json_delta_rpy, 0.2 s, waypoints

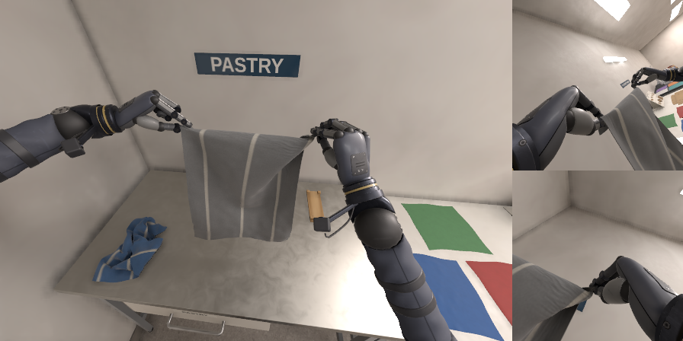R 543 -90 1429, 91 41 -9, 8 4 100, 0, tips 13 48 123, 23 49 125, 4 49 125, -13 47 122, -27 49 109. L 546 218 1430, 33 -75 -57, -23 53 -82, 0, tips 15 -38 126, 17 -51 126, 6 -45 62, -10 -43 56, -22 -42 51. Base. Head 6 40. Camera 137 9 1650, 76 8 -64, 10 -99 0

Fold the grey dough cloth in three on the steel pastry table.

{"right": {"position": {"x": 0.6, "y": 0.1, "z": 0.1}, "rotation": {"roll": 0.0, "pitch": -0.1, "yaw": 0.0}, "thumb": {"thumb_x": 5.7, "thumb_y": 24.3, "thumb_z": -12.2}, "index": {"index_x": -3.9, "index_y": -16.7, "index_z": -7.4}, "middle": {"middle_x": 0.7, "middle_y": -7.6, "middle_z": -4.4}, "ring": {"ring_x": 0.0, "ring_y": 0.6, "ring_z": 0.0}, "little": {"little_x": -0.1, "little_y": -0.1, "little_z": 0.0}}, "left": {"position": {"x": 0.6, "y": 0.2, "z": 0.1}, "rotation": {"roll": 0.0, "pitch": -0.1, "yaw": 0.0}, "thumb": {"thumb_x": 3.7, "thumb_y": -33.7, "thumb_z": -15.9}, "index": {"index_x": 5.7, "index_y": 30.7, "index_z": -16.7}, "middle": {"middle_x": 0.0, "middle_y": 0.0, "middle_z": -0.1}, "ring": {"ring_x": -0.1, "ring_y": -0.3, "ring_z": -0.2}, "little": {"little_x": 0.4, "little_y": 0.0, "little_z": 0.0}}, "base": {"forward": -24.7, "left": 0.0, "turn_left": 0.0}}
